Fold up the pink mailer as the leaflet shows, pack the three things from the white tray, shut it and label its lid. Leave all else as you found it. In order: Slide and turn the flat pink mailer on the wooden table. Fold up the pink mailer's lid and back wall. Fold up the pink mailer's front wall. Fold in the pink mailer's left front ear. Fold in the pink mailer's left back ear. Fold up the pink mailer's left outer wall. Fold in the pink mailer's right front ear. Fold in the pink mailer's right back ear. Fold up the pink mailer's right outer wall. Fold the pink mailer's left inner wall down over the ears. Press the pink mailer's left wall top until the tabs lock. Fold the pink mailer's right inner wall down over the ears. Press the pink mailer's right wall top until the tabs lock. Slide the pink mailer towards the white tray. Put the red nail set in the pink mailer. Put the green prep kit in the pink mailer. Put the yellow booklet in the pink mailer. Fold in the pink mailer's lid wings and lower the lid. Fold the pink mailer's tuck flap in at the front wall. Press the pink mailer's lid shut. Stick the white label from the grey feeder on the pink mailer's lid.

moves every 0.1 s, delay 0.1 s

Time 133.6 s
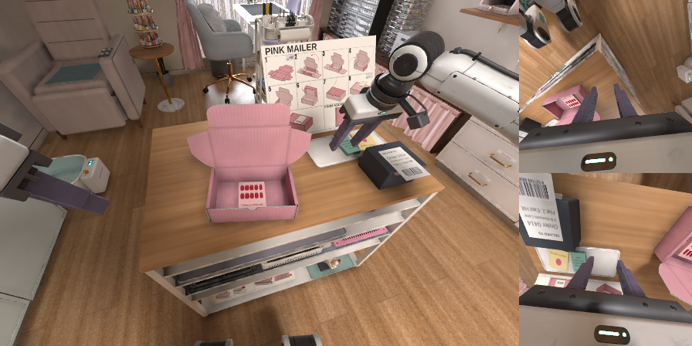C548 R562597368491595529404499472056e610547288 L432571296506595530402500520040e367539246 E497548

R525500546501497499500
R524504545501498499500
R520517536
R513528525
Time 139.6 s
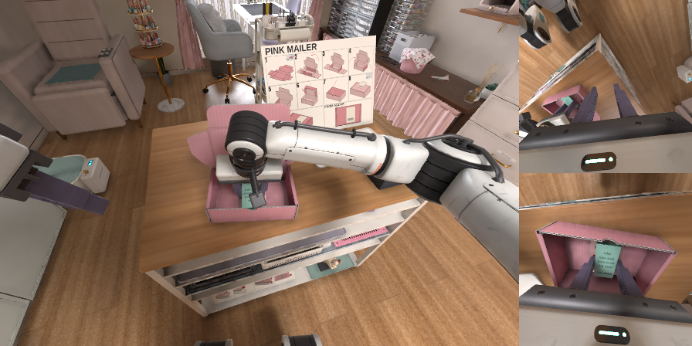C548 R494615335498595531400500494050e569558303 L432571296506595530402500520040e367539246 E497548

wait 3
R500500500
hold
hold
R500477500
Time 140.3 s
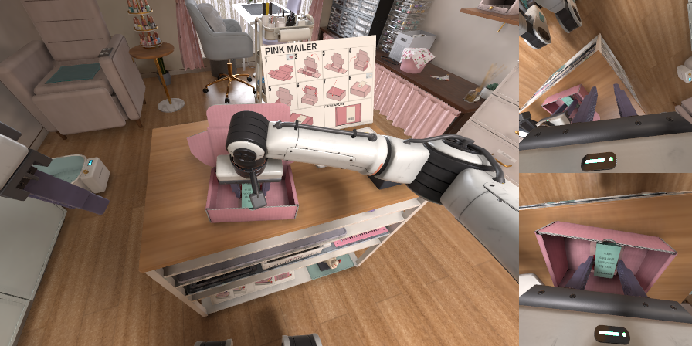C548 R494615335498595531400500494059e570558303 L432571296506595530402500520040e367539246 E497548

R503455501
R516454502
R532467504500500499526
R543482507e538489494
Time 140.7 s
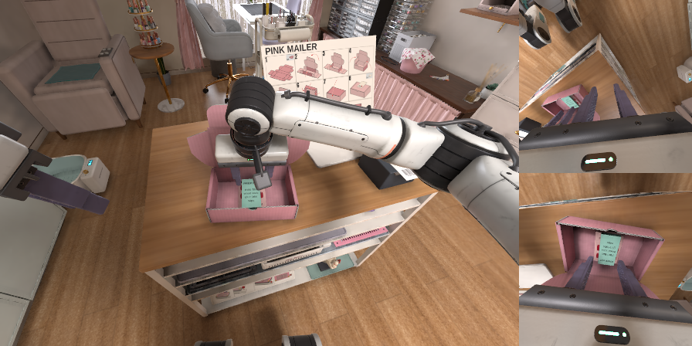C548 R499598336498595531400500494059e575550304 L432571296507595530402500520040e367539246 E497548

R550494508501500500500
R553500509
R553502509500499500500
R552501509501499500500
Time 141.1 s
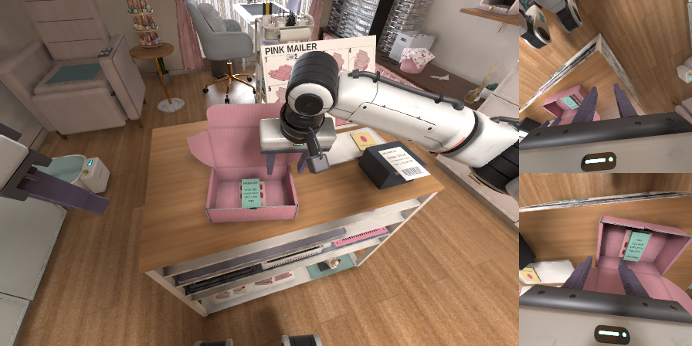C548 R522596339498595532400500494084e596550297 L432571296507595530402500520040e367539246 E497548

R552501509
R551501513501500499500e536495475
R549501519501499499500e529495477
R545501528501499500500e521495482
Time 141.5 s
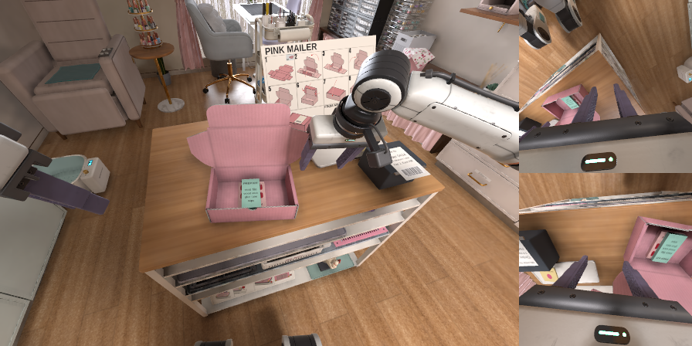C548 R545596345497594534400500492085e612549286 L432571296507595530402500520040e367539246 E497548

R540501535501499500500
R537500538
R536499540502500499500
R535499541
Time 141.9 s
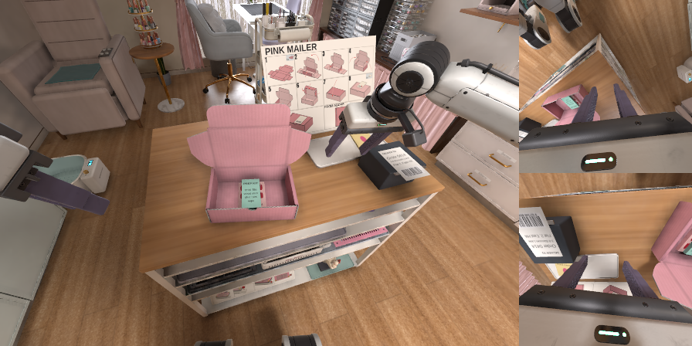C548 R563596360497594534400500491085e615547283 L432571296506595530402500520040e367539246 E497548

R535500541502499500500
R534500541502499500500
R534499541
R534500542502500499500
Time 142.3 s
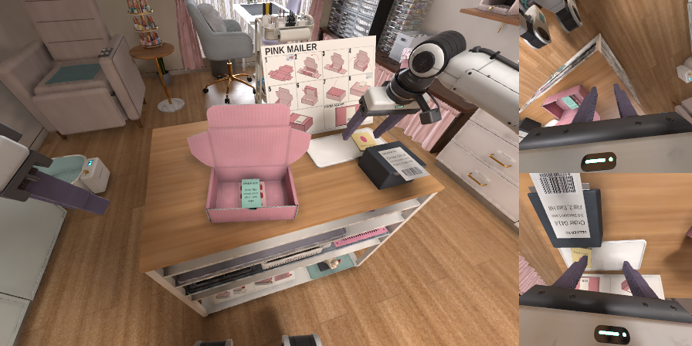C548 R578597378496593536401500490085e611547288 L432571296506595530402500520040e367539246 E497548

R533504540
R526517532
R518528522
R509521512
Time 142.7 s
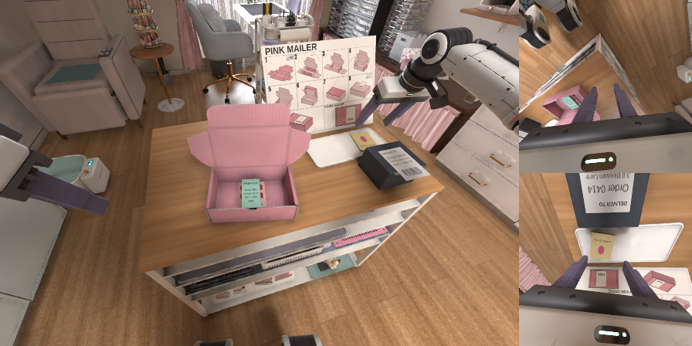C548 R592602393496593537401500489085e601547295 L432571296506595530402500520040e367539246 E497548

R502507504
R499500501501500500500
hold
hold
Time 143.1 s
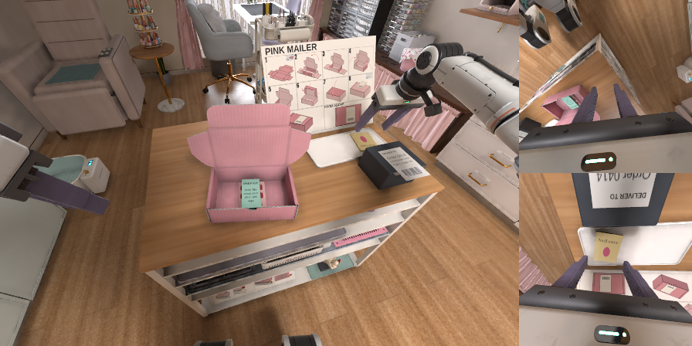C548 R593605395496593538401500489085e600548295 L432571296506595530402500520040e367539246 E497548

R499500500
hold
R499500500
hold
hold
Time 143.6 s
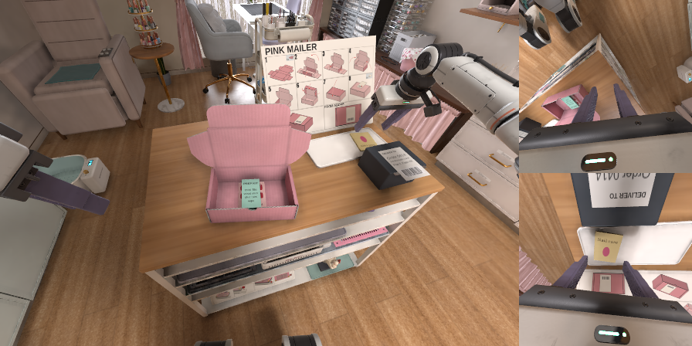C548 R593605395496593538401500489085e600548295 L432571296506595530402500520040e367539246 E497548

hold
R499508501
R499516501
R500519501
R500518501
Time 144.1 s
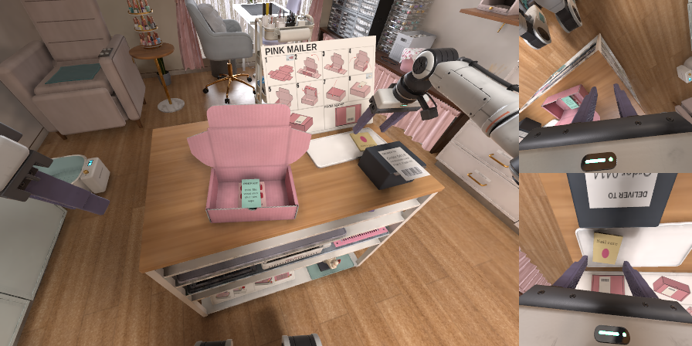C548 R593610396496593538401500489085e599550295 L432571296506595530402500520040e367539246 E497548

R500515501
R500513500499500500500
R500511500
R500510500
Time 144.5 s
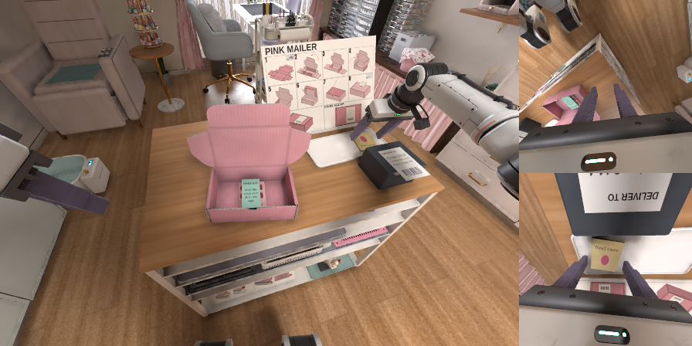C548 R593616396496593537401500489085e597552296 L432571296506595530402500520040e367539246 E497548

R500506500
hold
hold
R500500500500500500497
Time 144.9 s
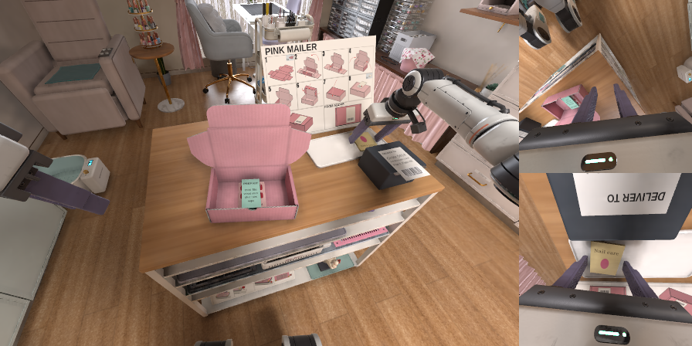C548 R593618396496593537401500490085e597553296 L432571296506595530402500520040e367539246 E497548

hold
hold
R500500500500500500497
hold
R500500500500500500497
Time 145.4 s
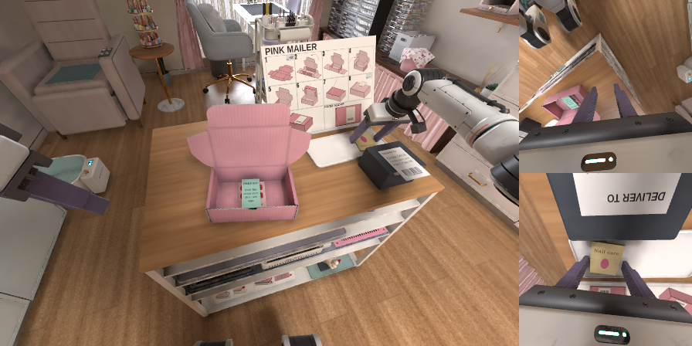C548 R593618396496593537401500490079e597553296 L432571296506595530402500520040e367539246 E497548

hold
R500500500500500500497
hold
R500500500500500500497
